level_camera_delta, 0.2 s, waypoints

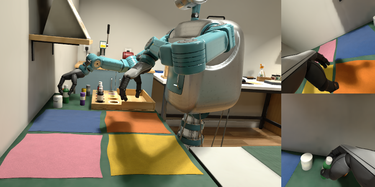R -358 273 1062, -6 87 -49, -99 0 11, 22, tips 15 28 125, 22 64 125, 4 67 126. L -20 201 820, 0 100 0, 67 0 74, 60, tips 15 -10 124, 21 -85 125, 4 -84 125. Base. Camera 1131, 2 22 97, 100 -9 0

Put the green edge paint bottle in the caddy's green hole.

R500500500500500500485t501515496i499492498m500495498 L500500500500500500501t500500500i500500500m500500500
